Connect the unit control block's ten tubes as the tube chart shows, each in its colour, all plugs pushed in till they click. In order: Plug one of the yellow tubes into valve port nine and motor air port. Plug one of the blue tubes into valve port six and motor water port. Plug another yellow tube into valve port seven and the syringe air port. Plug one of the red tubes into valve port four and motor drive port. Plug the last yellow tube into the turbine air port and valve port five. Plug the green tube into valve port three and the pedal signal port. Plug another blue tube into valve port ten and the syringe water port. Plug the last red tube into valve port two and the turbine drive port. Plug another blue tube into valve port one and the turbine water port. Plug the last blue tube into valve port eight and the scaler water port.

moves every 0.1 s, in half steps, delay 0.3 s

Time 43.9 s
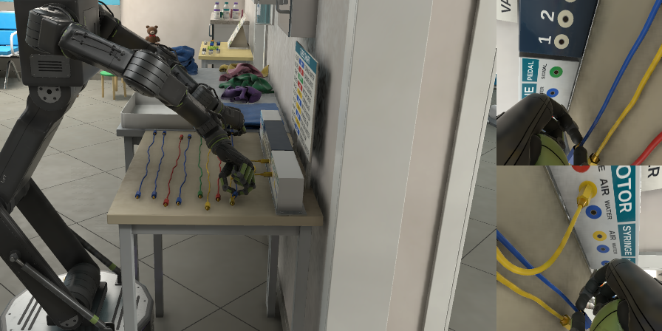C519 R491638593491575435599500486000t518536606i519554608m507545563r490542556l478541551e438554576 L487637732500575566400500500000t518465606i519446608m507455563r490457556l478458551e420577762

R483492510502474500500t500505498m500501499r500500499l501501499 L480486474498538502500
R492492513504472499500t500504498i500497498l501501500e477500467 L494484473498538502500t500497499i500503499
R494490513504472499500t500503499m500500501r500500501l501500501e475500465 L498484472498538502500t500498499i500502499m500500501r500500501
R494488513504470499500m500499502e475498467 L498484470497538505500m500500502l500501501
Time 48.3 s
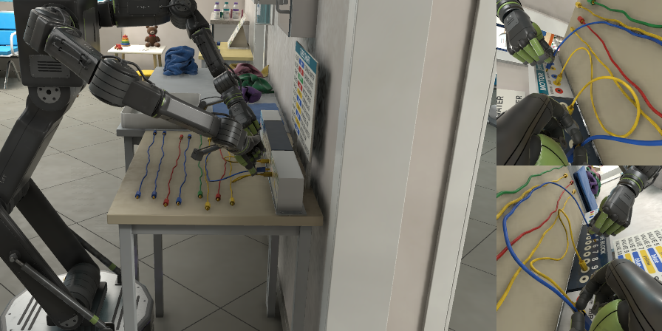C519 R505630613547585521493479598000t518536607i519554608m507544567r490542560l478541555e425557559 L506628670549587503495500600000t517464606i519446609m507456567r490458560l479459554e444532731

hold
R498496500
L498498502
hold
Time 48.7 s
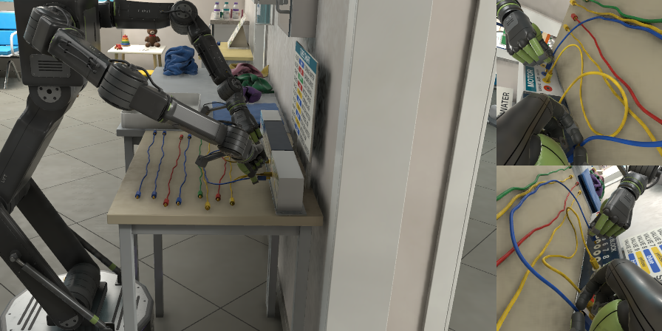C519 R505635614543587522492479598000t518536607i519554608m507544567r490542560l478541555e427560562 L506633671545589502495500600000t517464606i519446609m507456567r490458560l479459554e444536728

R499496504
R499496504 L499498504
hold
hold
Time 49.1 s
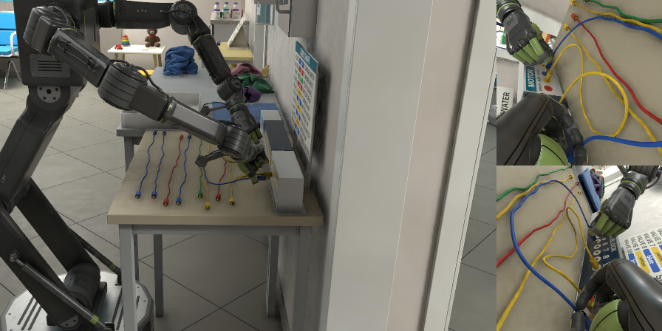C519 R505635613543587522493479598000t518536607i519554608m507544567r490542560l478541555e427560563 L506633671545589502495500600000t517464606i519446609m507456567r490458560l479459554e444536728

hold
R502500502 L504498501
R506500501502502498500 L510498501
R508500501 L510498499
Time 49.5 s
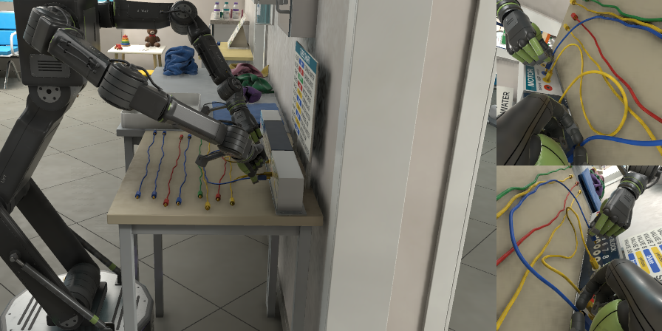C519 R505635614543587522493480598000t518536607i519554608m507544567r490542560l478541555e427560563 L506633671545589502495500600000t517464606i519446609m507456567r490458560l479459554e444536728

R506498501500502498500 L506498501
R506496503 L504498501
R506494503 L506498503
R508494503 L508498503
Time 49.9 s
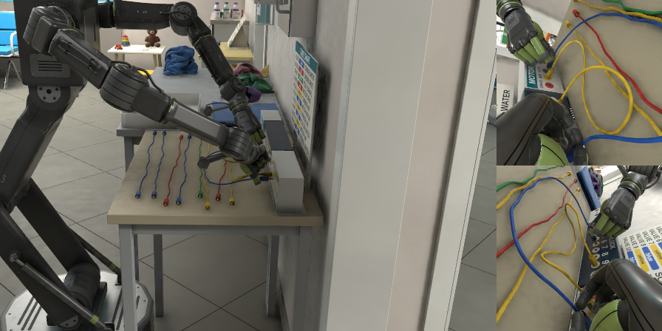C519 R507635614544587522493479597000t518536607i519554608m507544567r490542560l478541555e428561564 L508633670545589502495500600000t517464606i519446609m507456567r490458560l479459554e444537726

R512496500 L511498505
R510496501t499504498i501496498
Rt499505498m500500499r500500499l500500499 Lt500496498i501504498
Ri501495498r500500498 Lt500495498m500499499r500500499l500500499
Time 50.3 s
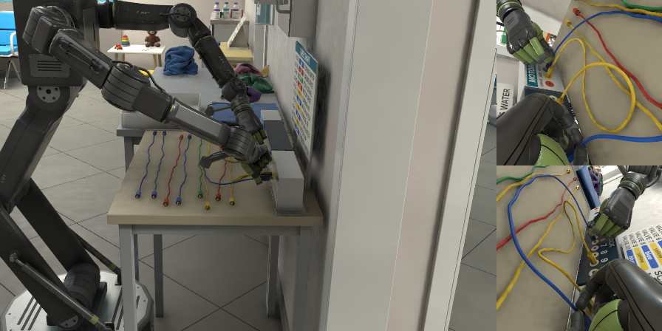C519 R509635614545587522494479598000t519536607i519554608m507544567r490542560l478541555e429561565 L510633670545589502495500600000t518464606i519446608m507456567r490458560l479459554e444538726

Rt499506497m500500498r500501497l500501498 L505496505i501505497m500499498
Ri501495497m500500497 Li500505497m500500497r500499498l500499498
R504496501500500498500t499507497i501494497r499501498l500501498 L507496505501498496500t500494497i500506497m500500497
R514496500501504490500t499509495i501492495 L517496506500500488500t500492496i501508496r500499498
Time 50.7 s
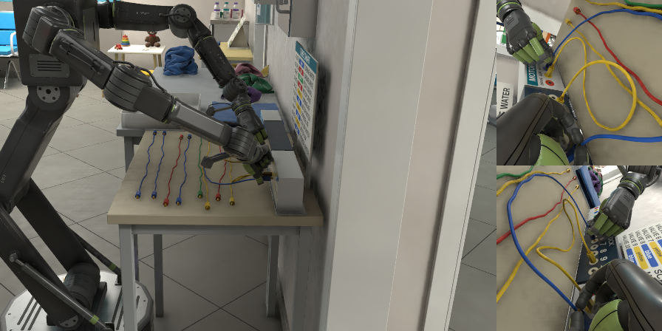C519 R509635614545587522493479598000t519536607i519554608m507544566r490542559l478541553e429561566 L510633671545589502495500600000t518464606i520446608m507456566r490458559l479459553e444539725

R526496498501508480500m500501499r500500499 L529494508501500480500i501508495l500500499e496534529
R536494495501508478500r500500499 L538494515501500478500t500491495e496536527
R544494494500508482500 L547494520501498480500t499491496m500499499
R538498495t499509496 L543496518r499500499
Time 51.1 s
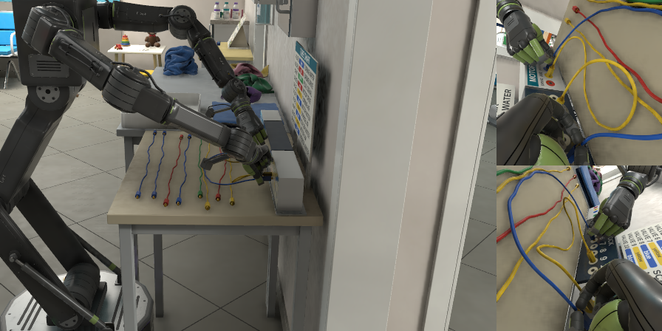C519 R510636614549585522493479597000t519536607i519554608m507544564r490543557l478542552e429562566 L511634670550587502496500600000t519464606i520446608m507456564r490457557l478458552e444540726

R533498493 L539496517501496494500
R518498496 L520496511
R498498498 L501494504
R490498501 L490494501
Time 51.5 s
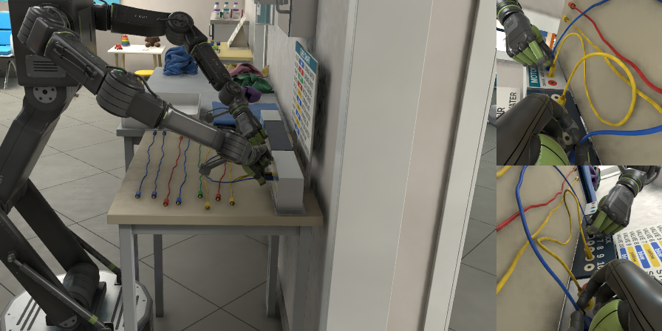C519 R512635614557580521494479598000t520536606i519554606m507545563r490543556l478542551e427565566 L512633670557582501497500600000t520464606i519446607m507455563r490457556l478459551e443546730

R486498502 L486492502
R488498502 L488492502
Lt499494497i501506497
Lt500493496i501507496
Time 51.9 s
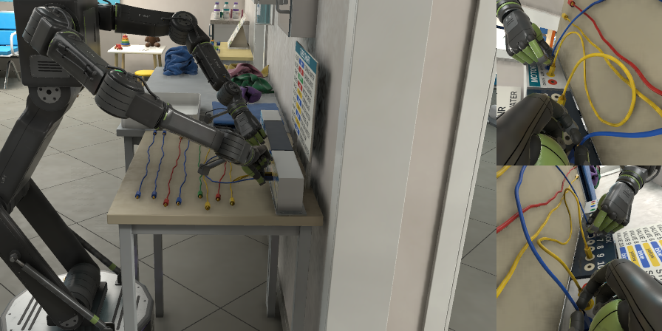C519 R511635614558579520495479598000t519536606i519554607m507545563r490543556l478542551e425564563 L512633670558581503495500600000t519464607i519446608m507455563r490457556l478459551e443545734

Lt501492496i502508496
Lt501492495i502508495
Rt501505497i501496497m500500502r500499502l501499501 Lt501495496i501505496m500501503r500501502l500500501
Rt501500499i500503499m500499504r500497504l501498505 Lt500500498i499498498m500502507r500501504l501503503
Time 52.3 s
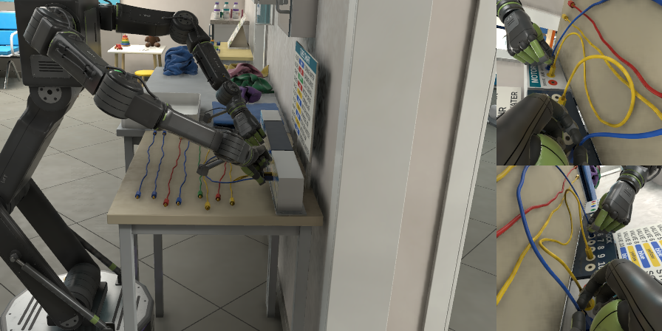C519 R511635614558579520495479598000t517537606i519554608m507545563r490543556l478542551e424564562 L511633670559581503495500600000t517464607i519445609m507455563r490457556l478459551e443545735

Rt501496500i499508500m499499509r500498508l501498507 Lt500504500i498493499m499500508r501503507l501502507
R492496503t501495500i499508500m499499505r500499507 Lt500505501i499492500m500502505r500502507
Rl500499504 Lt500504501m500501504
Rm500500502r500500502 Lt500501500m500501503r500500502l500500502
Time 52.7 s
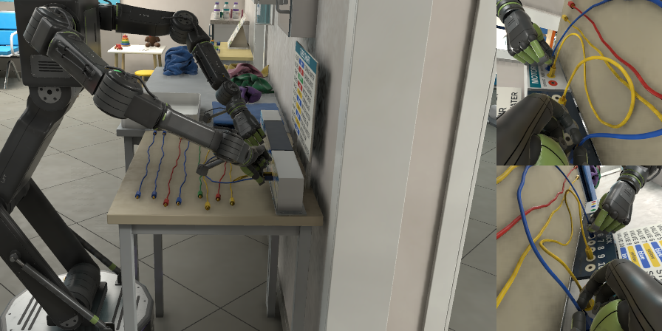C519 R510635614558579520495479598000t517536606i519555607m507544566r490540560l479540555e424564561 L511633670558581503495500600000t517464606i519445607m507456568r490458559l478460553e443544735

Lr500500502
R498496502m500500502 Lm500499502
R494488503i500499500m500500502 L494490501i500501500
R492480501m500500502 L490480501
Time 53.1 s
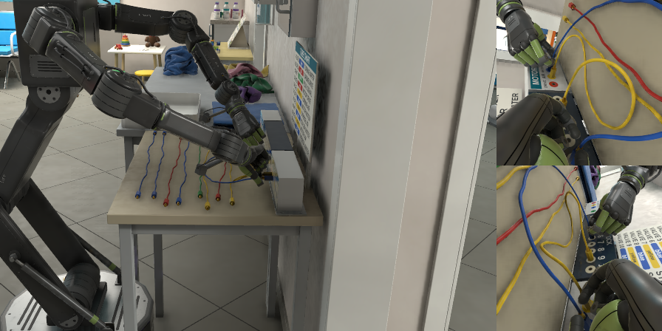C519 R510635614558579520495479598006t518532606i518562608m506544571r490540565l478539560e424564561 L511633670559581503495500600006t517468607i518438608m506457573r490460565l478461559e443544735

R492478499500506500500 L485476506500492500500
R490480499498514502500 L482474513500482500500
R486480498496520503500 L475472526498474500500
R483476496496526503500 L471472538498468500500
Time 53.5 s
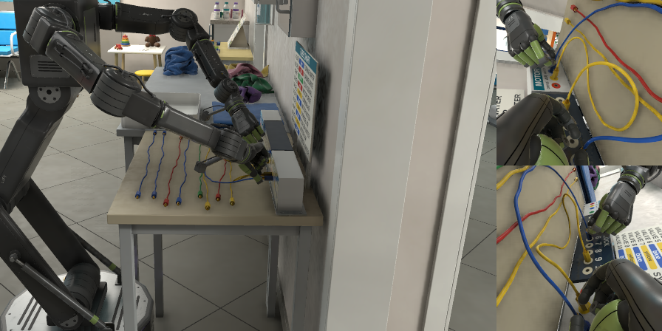C519 R509633614558579519496479598006t518532606i518562608m506544574r490540566l478539560e423563560 L510630670558581503494500600006t517468607i518438608m507456574r490460566l478461559e443543736

R481474495496528503500 L470476548498464500500
R481474491496528503500 L471484554500462500500
R480478487497528505500 L473490556500462500500
R481482482497528505500 L477492556500462500500e488500530
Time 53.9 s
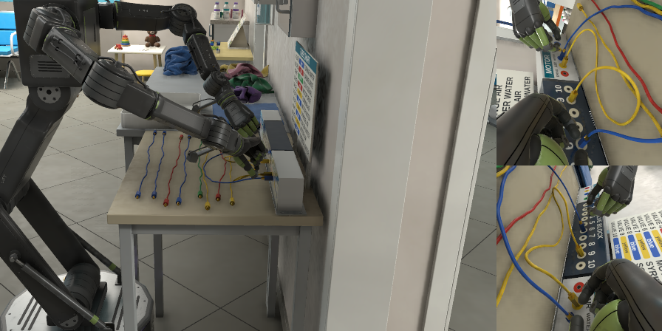C519 R506629613558581508513482597006t518532606i518562608m506544574r490540566l478539560e421557555 L504625676556581515474501596005t517468607i518438608m507456574r490460566l478461559e441539744

R481484480496528503500 L478494558500462502500e489496526
R481488478494528503500 L480496557498464502500e489504524
R481492476495528505500 L480498557498464500500e487506526
R483492476497528505500 L480498559500462500500
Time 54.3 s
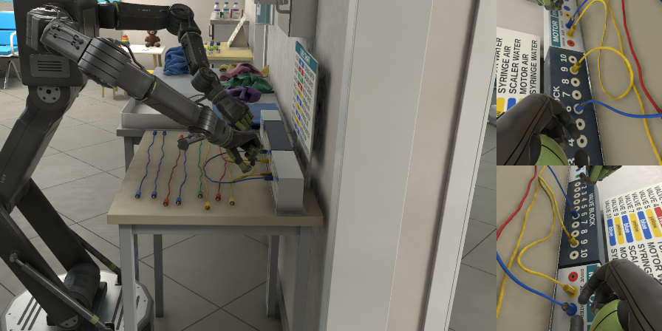C519 R502625609556582493534484593006t518532606i518562608m506544574r490540566l478539560e421545552 L499623689549582530447501585005t517468607i518438608m507456574r490460566l478461559e438540753

R483498476495530505500 L480502559500462502500
R483500476495530505500e507486507 L482502557500464502500
R483502476495528505500e500500500 L482502559500464500500
R482504474497528505500e498508498 L482502559500462500500
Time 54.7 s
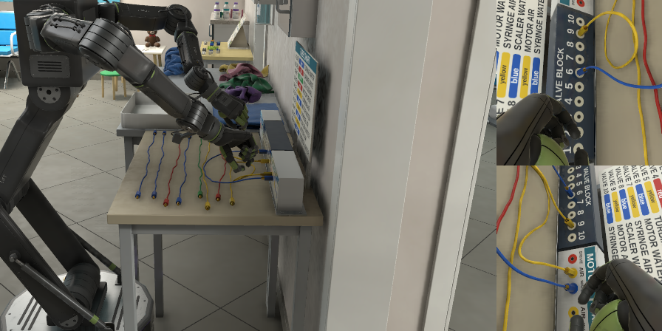C519 R498624603551584480553488584006t518532606i518562608m506544574r490540566l478539560e422535552 L494623703538583541425501567005t517468607i518438608m507456574r490460566l478461559e435541759

R487504476496528503500e497512496 L484504559500462500500
R485510476494528503500e498518498 L484508559500462502500
R487510478494528503500e500522502 L486506558500462502500
R489514479497528505500e500524500 L484512559500464502500
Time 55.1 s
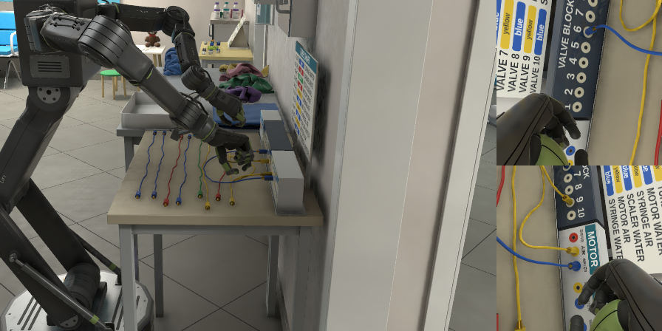C519 R495625597542585467571493570006t518532606i518562608m506544574r490540566l478539560e421534552 L490624716525583550410501543005t517468607i518438608m507456574r490460566l478461559e432543763

R491514481497528505500e505526505 L486512558500464500500
R492518483497528505500e510530511 L487516556498464500500
R497516490496522503500e512524513 L494514541498470500500
R499512496498516500500e512520513 L496516527500478502500
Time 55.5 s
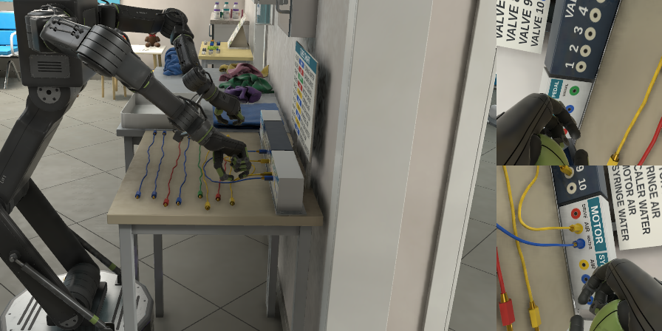C519 R493628591531584456584497554006t518532606i518562608m506544574r490540566l478539560e421538552 L486627729509584554401500516005t517468607i518438608m507456574r490460566l478461559e430545766

R498504500e505512505 L496510513
R498500500500502500500
hold
hold
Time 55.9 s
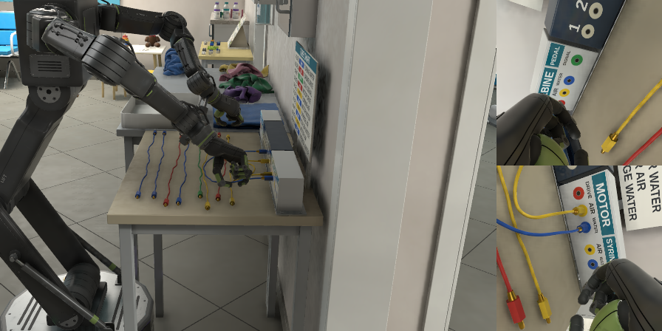C519 R492631589522584450592500540006t518532606i518562608m506544574r490540566l478539560e422544553 L485630737497584554400499496005t517468607i518438608m507456574r490460566l478461559e429548767

hold
hold
R498496500 L500498500
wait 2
R498498500
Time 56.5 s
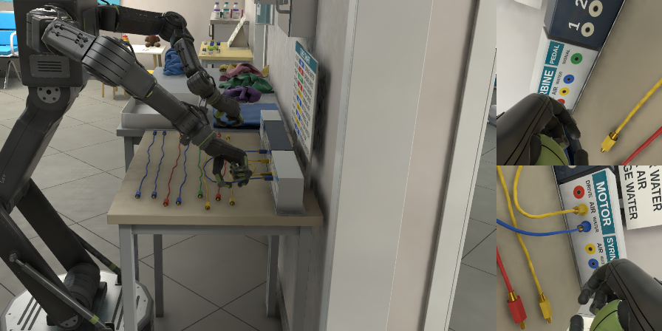C519 R492632589522584450592500540006t518532606i518562608m506544574r490540566l478539560e422544553 L484630737497584554400499496005t517468607i518438608m507456574r490460566l478461559e429548767

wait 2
R491532521500488500500 L500532486500496498500
R485562538498478500500 L500562474500492498500
R488556528498482500500 L499556480e515536462
R495532509 L499530494
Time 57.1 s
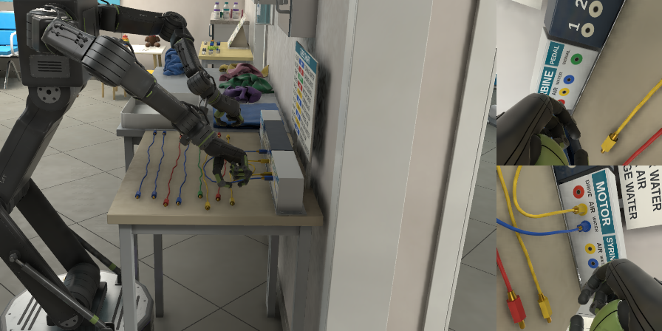C519 R492632589523584451591500541006t518532606i518562608m506544574r490540566l478539560e423546554 L485631736498584554400500496005t517468607i518438608m507456574r490460566l478461559e430550765

R498516500 L498516500
R496508503 L496512501
R496504503
hold
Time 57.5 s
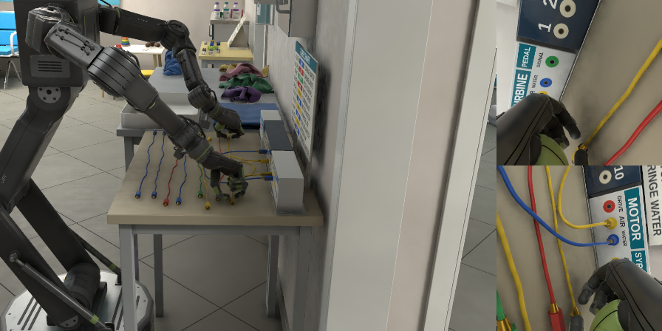C519 R490643594527584452587500550006t518532606i518562608m506544574r490540566l478539560e424551556 L485641733496584554400500492005t517468607i518438608m507456574r490460566l478461559e432555760

Rt500501500
Rt500505500i501495500 Lt500496500i500504500
hold
R496504501 Li501504500
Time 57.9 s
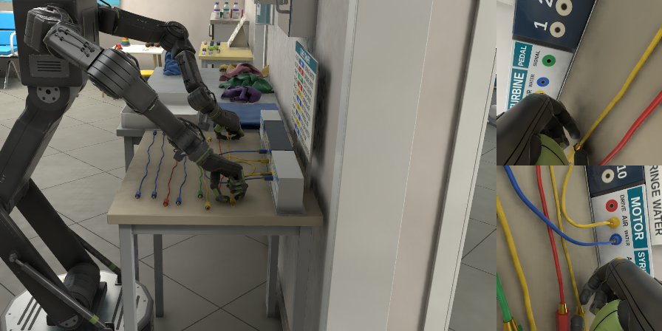C519 R490643594528584452587500550006t518532606i518562608m506544574r490540566l478539560e424551557 L485642733497584554400501492005t517468606i518438607m507456574r490460566l478461559e432556760

Rt500501500i500500501 Lt501498500i501504501
Rt500499499i500499499l501500499 Lt501501499i500501500m500500499
Rt500501498i500497498m500500497r500501498l501501498 Lt501498498i500503498m500500498r500499498l501500499
Rt501503498i501495498r500500497l501500497 Lt501495497i501506497m500500497r500500497l501500497
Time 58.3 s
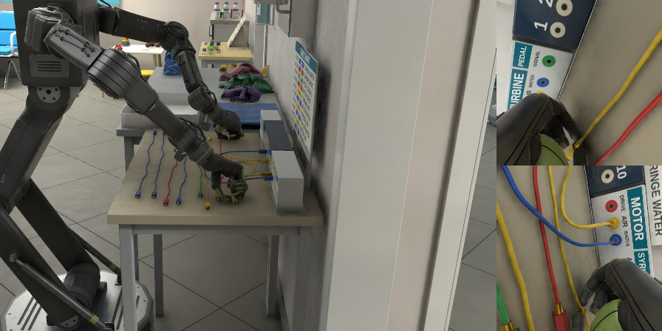C519 R491643594528584453587500550000t517536606i519559607m506544574r490540566l478539560e424551557 L485642733497584554400501492001t517465606i518441607m507456574r490460566l478461559e432556760

Rm500500497r500500497l501500497 Lm500500497r500500497
Rt501504498i501496499m500500497r500500497l501500497 Lm500500497r500500497l501500497
R498502498i501496499m500500497r500500497 L494504503m500500497r500500497
R497502496t501505498m500500497r500500497l500500498 L495504507m500500497r500500497l500500498
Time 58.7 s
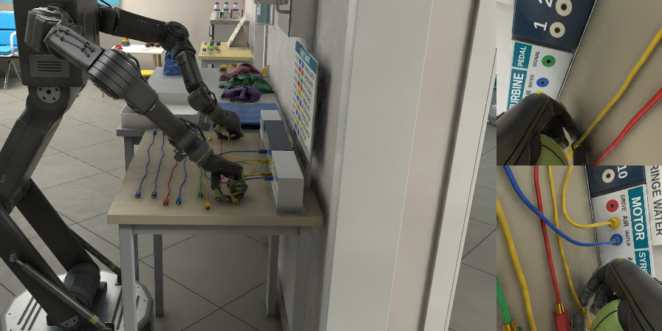C519 R490644594527584453587500550000t517536605i519557606m506544572r490541564l479539558e424552557 L485642733497584554400501493000t517464605i519442606m507456573r490460565l479461558e432556760

R497502496i500496499m500500497r500501497l500500498 Lm500500497r500500497l500500498
hold
Ri500495499m500500497r500501498l500501498 Lt500495498m500500497r500499497l500499498
hold
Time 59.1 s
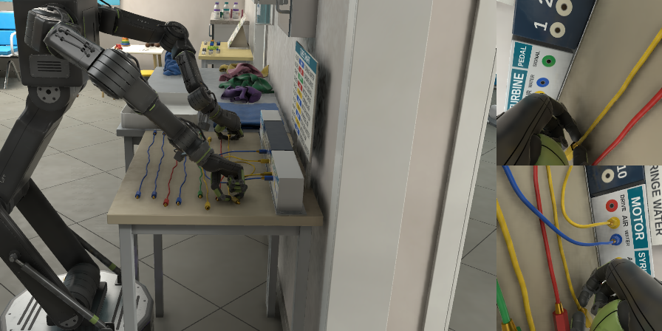C519 R490644594528584453587500550000t518536605i519557606m506544568r490540560l479539555e424551557 L485642733497584554400501493000t518464605i519443606m507456569r490460561l479461555e432556760

R497502496 L498498500500500500500m500500497l500499498
R497502496i501496499m500501498r500501498l500501499
Lm500499498r500499499l500499499
L498500502
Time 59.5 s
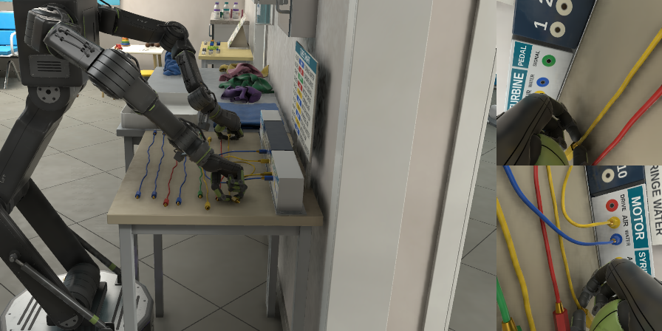C519 R490644594528584453586500550000t518538605i519555606m506544565r490541558l479540552e424552557 L485642733497584554400501493000t518464605i519443606m507456565r490460558l479460552e432556760

Li501505498
Lt500497499i500503499m500500502r500500501l500500501
Lt500501500i499499500m500501506r500502503l501502503
Lt500504502i499495501m500501510r500501505l501502505
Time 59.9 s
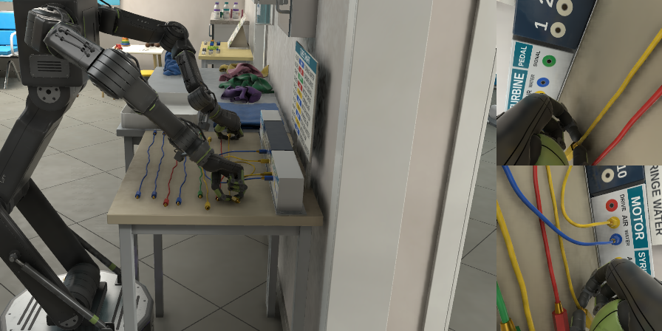C519 R491644594528584453586500550000t518538605i519555606m506545563r490542556l478541551e424551557 L485642733497584554400501493000t518464605i519443607m507455563r490459557l478459551e432556760

Lt500505501m499501509l501502507
Li499495501r500500503
Lt500504501i500496501r500500502l500500503
L497502496r500500502
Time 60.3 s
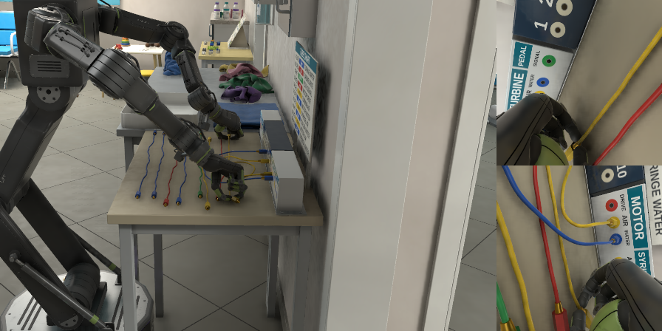C519 R491644594528584453586500550000t518538605i519555606m506545563r490542556l478541551e424551557 L485642733497584554400501493002t518465606i518441607m507457571r490460561l479461555e432556760

L495504493500500502500t500499501i500501501r500500503
L495504493500500502500t500496501i500504501
Lt500496500
Lt501496500i501505500
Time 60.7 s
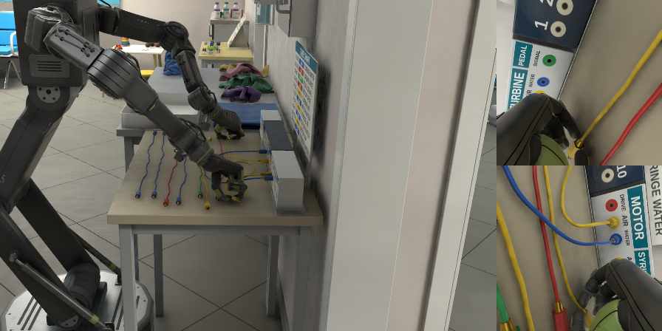C519 R491644594528584453586500550000t518538605i519555606m506545563r490542556l478541551e424551557 L485642733497584554400501493007t517469606i518437607m506457574r490460563l479461559e432556760

Li501505500
Lt500503500i500505500
Lt500501499i500502499
Lt501497498i501504498m500500498r500499498l500500498
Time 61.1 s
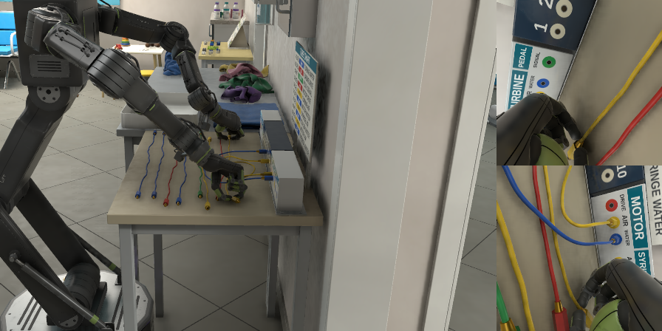C519 R491644594528584453586500550000t518538605i519555606m506545563r490542556l478541551e424551557 L485642732496584554400501492001t517465607i518440608m506457574r490460566l479461559e432556759

Lt501495497i501505497m501500497r500500497l501500497
L494504501t501494498m501500497
L495504505t501495498i501505498m500500497r500500497l501499497
Lm500500497r500500497
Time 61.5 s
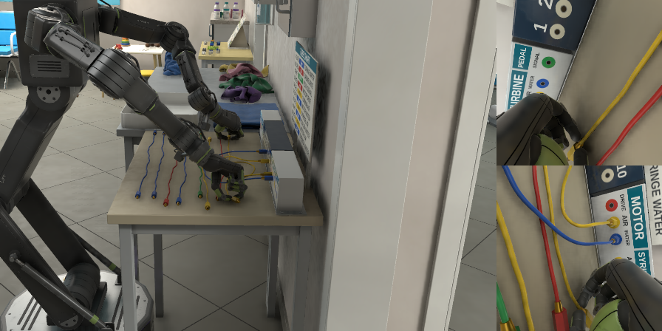C519 R491644594528584453586500550000t518538605i519555606m506545563r490542556l478541551e424551557 L485642732496584554400501492001t517465606i519442607m506457573r490460564l479461558e432556759

L497504505m500500497l500500498
Lm500500497r499500497l500500498
Lm500500497l500500498
Lm500500497r500500498
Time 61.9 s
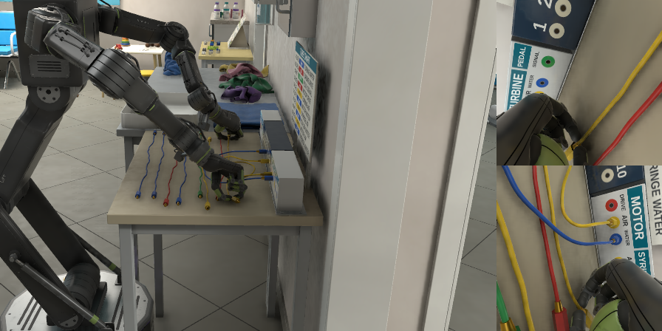C519 R491644594528584453586500550000t518538605i519555606m506545563r490542556l478541551e424551557 L485642732496584554400501493000t518464605i519443606m506457569r491460561l479460555e432556760

L496502503t500497499i500503499m500500499r500499500
Lt500501500i500499500m500500505r500500503l501501502
L496500503t500503501i499496501m500499508r500500504l500501506
L496498503t500504501i499495501m500499507r500500507
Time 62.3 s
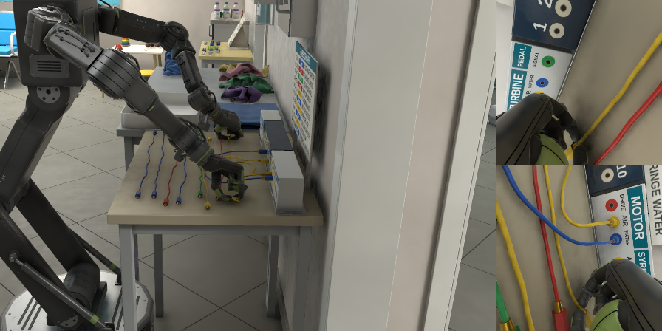C519 R491644594528584453586500550000t518538605i519555606m506545563r490542556l478541551e424551557 L485642732497584554400501493000t518464605i519443606m507457565r490460558l479460553e432556760

L498496502t500504502i499495502m500500505r500499504
L498494502m500500502r500500502
L498486500t499502501i499498501r500500501l500500501
L500474500t500501500i499500500
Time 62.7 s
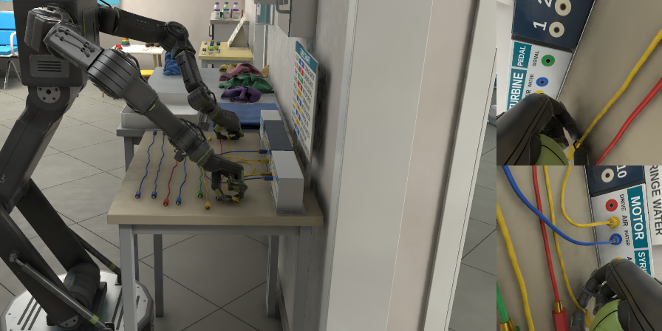C519 R491644594528584453586500550000t518538605i519555606m506545563r490542556l478541551e424551557 L485642733496584554400500493005t518467606i518438607m507456573r490460565l479461558e432556760

L499466506t500500499i500501500
L498462516
L499460520t500499500
L499462520e495470519
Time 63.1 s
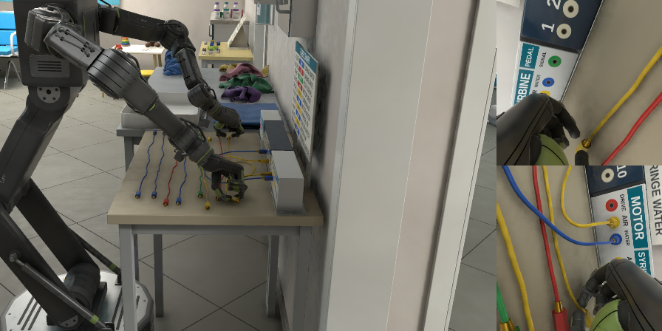C519 R491644594528584453586500550000t518537605i519555606m506545563r490542556l478541551e424551557 L485639733496584554400500493007t517469607i518437608m507456574r490460566l478461559e432555761

L498474512e497478510
hold
L498498500
hold
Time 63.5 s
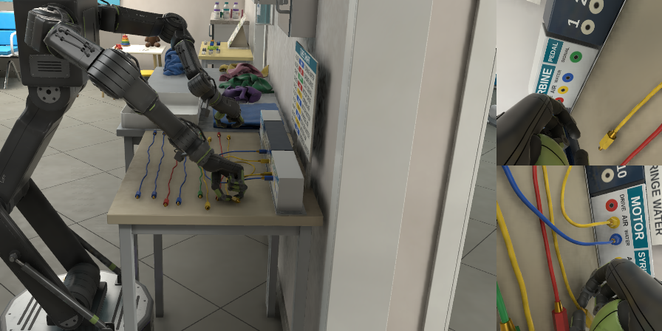C519 R491644594528584453586500550000t518537605i519555606m506545563r490542556l478541551e424552557 L485631737496584554400500493006t518468606i518438608m507456574r490460566l478461559e430549766

L498500498
L500526482500502500500
L503556461500504500500
L504556467
L500534486
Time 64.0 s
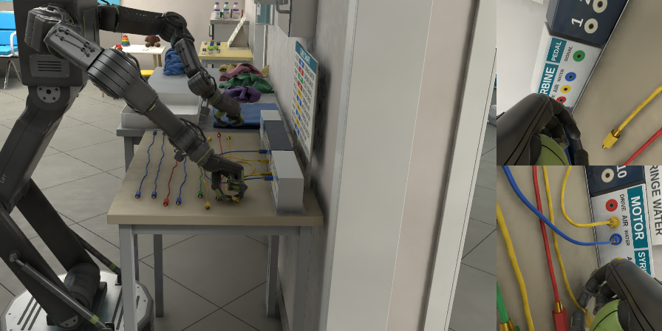C519 R491644594528584453586500550000t518537605i519555606m506545563r490542556l478541551e424551557 L485630737496584554400500493006t518468606i518438608m507456574r490460566l478461559e430548766

L498518498
L498512500
L498508500
hold
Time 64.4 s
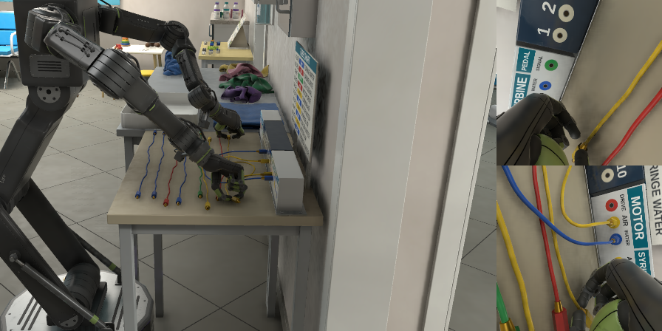C519 R491644594528584453586500550000t518537605i519555606m506545563r490542556l478541551e424551557 L485641732497584554400500494006t518468606i518438608m507456574r490460566l478461559e432556760

hold
L496502499
L495500495t500496500i500504500
hold
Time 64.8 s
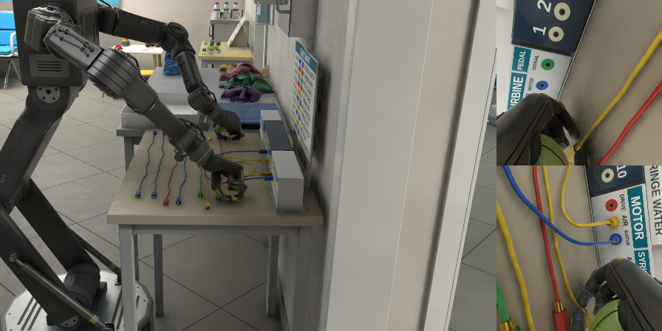C519 R491644594528584453586500550000t518537605i519555606m506545563r490542556l478541551e424551557 L486642732497584554400501494005t517468606i518438607m507456574r490460566l478461559e432557759

Li500505500
Lt500498500i500504500
Li500504500
Lt500498500i500504500
